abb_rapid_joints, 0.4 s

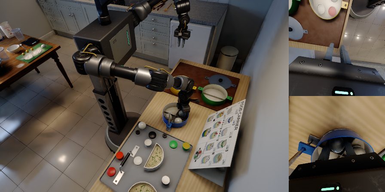R joints 83 -7 -128 59 -54 11 -54, 565 -38 36, 0 0 -100, 59 -81 0, 42. L joints 124 60 -123 128 -78 11 -125, 403 395 293, 0 0 -100, -99 15 0, 22. Torso joints 881. Base. Camera 669 -748 1013, -33 58 -75, 91 42 -7
T_ROB_R: MoveAbsJ [82.5,-6.5,-128.0,59.0,-53.9,11.3,-54.1], vmax, fine, tool0;
T_ROB_R: g_MoveTo 41.9;
T_ROB_L: MoveAbsJ [123.6,60.2,-122.8,127.8,-77.8,10.9,-124.8], vmax, fine, tool0;
T_ROB_L: g_MoveTo 21.7;
Set_torso [881.2];
Set_base [0.0,0.0,0.0];

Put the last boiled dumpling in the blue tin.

T_ROB_R: MoveAbsJ [82.7,-6.5,-127.9,59.1,-54.0,11.3,-54.1], vmax, fine, tool0;
T_ROB_R: g_MoveTo 55.9;
